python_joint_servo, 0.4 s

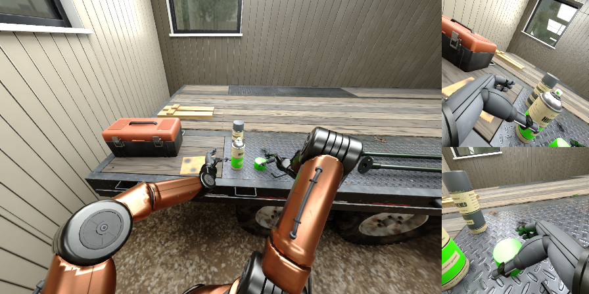R joints 71 24 -1 104 -70 -40 99, 352 -637 880, 77 26 -57, 32 -95 -1, 81, tips 13 -11 103, 18 89 104, 3 89 105, -11 89 102. L joints -32 70 29 84 12 -37 34, 448 -417 980, 1 -98 -20, -100 -1 0, 81, tips 12 11 103, 18 -89 104, 3 -89 105, -11 -90 102. Torso joints 14. Camera 46 -58 1418, 61 -53 -59, -66 -75 0
right.servo_j([1.234, 0.427, -0.010, 1.818, -1.230, -0.703, 1.727])
right.gripper.move(0.081)
right.move_thumb(0.013, -0.011, 0.103)
right.move_index(0.018, 0.089, 0.104)
right.move_middle(0.003, 0.089, 0.105)
right.move_ring(-0.011, 0.089, 0.102)
left.servo_j([-0.565, 1.218, 0.501, 1.459, 0.208, -0.650, 0.585])
left.gripper.move(0.081)
left.move_thumb(0.012, 0.011, 0.103)
left.move_index(0.018, -0.089, 0.104)
left.move_middle(0.003, -0.089, 0.105)
left.move_ring(-0.011, -0.090, 0.102)
torso.move(0.014)

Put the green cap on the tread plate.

right.servo_j([1.266, 0.286, -0.037, 1.807, -1.445, -0.719, 1.974])
right.move_thumb(0.013, -0.010, 0.103)
right.move_index(0.018, 0.090, 0.104)
right.move_ring(-0.011, 0.090, 0.102)
left.move_thumb(0.013, 0.011, 0.103)
left.move_middle(0.003, -0.090, 0.105)
